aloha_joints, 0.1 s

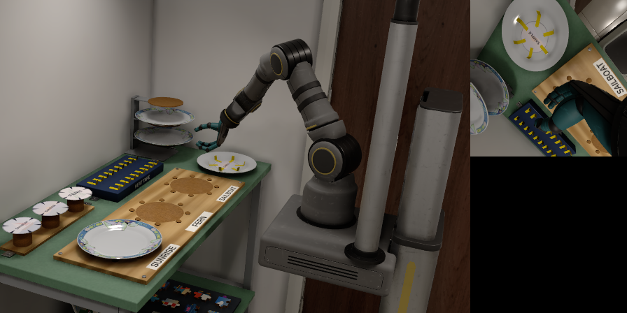R joints 19 32 -27 102 73 37 84, 530 -286 133, 97 0 -24, -24 -4 -97, 31, tips 12 18 105, 18 61 105, 3 61 105. Torso joints 540. Base. Camera -153 1400 731, 30 -89 -34, -94 -34 8
[0.326, 0.560, -0.464, 1.777, 1.269, 0.642, 1.461, 0.38, 0.012, 0.018, 0.105, 0.018, 0.061, 0.105, 0.003, 0.061, 0.105, 0.540, 0.000, 0.000, 0.000]

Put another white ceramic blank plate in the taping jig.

[0.445, 0.736, -0.470, 1.512, 1.344, 0.674, 1.581, 0.38, 0.012, 0.018, 0.105, 0.018, 0.062, 0.105, 0.003, 0.061, 0.105, 0.540, 0.000, 0.000, 0.000]
